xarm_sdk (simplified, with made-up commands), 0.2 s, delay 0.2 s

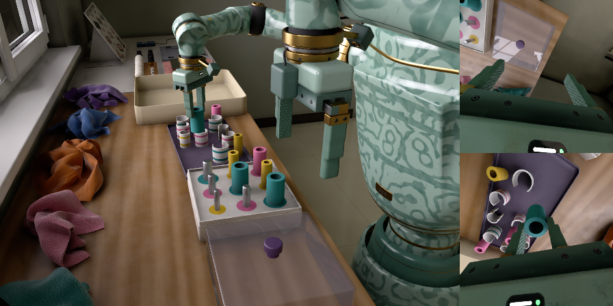R 526 -351 146, 0 -1 -100, 80 59 -1, 37. L 528 228 309, 0 0 -100, 0 100 0, 110. Base. Camera 774 638 552, -29 -83 -47, -94 34 -2
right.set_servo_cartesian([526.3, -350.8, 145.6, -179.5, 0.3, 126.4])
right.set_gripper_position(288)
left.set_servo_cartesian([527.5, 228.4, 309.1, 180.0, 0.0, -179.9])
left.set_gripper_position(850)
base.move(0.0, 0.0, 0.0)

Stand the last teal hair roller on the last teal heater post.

right.set_servo_cartesian([548.6, -268.6, 178.7, -179.4, 0.4, 126.4])
right.set_gripper_position(243)
left.set_servo_cartesian([527.8, 228.7, 308.9, 180.0, 0.0, -179.9])
base.move(0.0, 0.1, 0.0)
